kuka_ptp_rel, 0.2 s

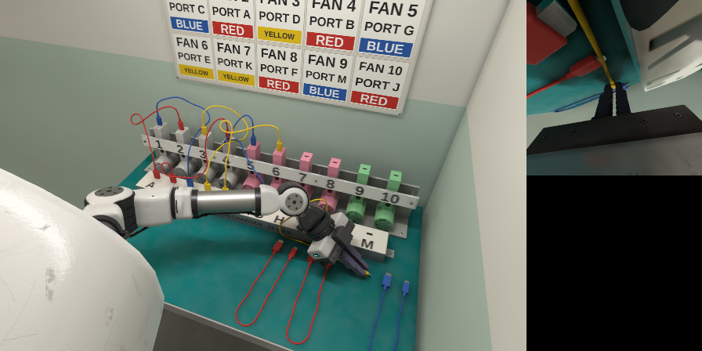R joints -44 69 98 104 80 47 55, 693 -267 21, -4 -76 -64, 98 -17 15, 7. Torso joints 645. Base. Camera 186 -261 691, 69 31 -65, 40 -92 -1

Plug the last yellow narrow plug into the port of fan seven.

PTP_REL {A1 0.33, A2 2.61, A3 -0.94, A4 1.57, A5 0.09, A6 0.75, A7 -3.59}
GRIP(0.0)
